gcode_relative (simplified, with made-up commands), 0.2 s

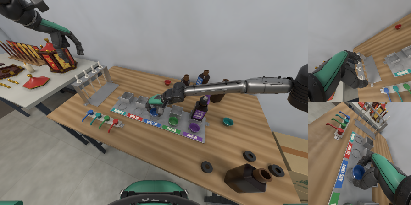R 482 -4 53, 1 0 -100, 59 81 0, 44, tips 15 17 124, 24 75 125, 6 77 126, -10 42 56, -22 42 51. L 578 348 330, -1 0 -100, -98 20 1, 66, tips 15 -6 124, 24 -87 126, 6 -87 126, -10 -41 66, -22 -39 60. Base. Head 0 41. Camera 128 0 518, 68 0 -73, 0 -100 0

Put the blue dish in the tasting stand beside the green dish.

T1 G91 G1 X-3.8 Y0.2 Z-10.4 A0.0 B0.0 C0.0 S29.1
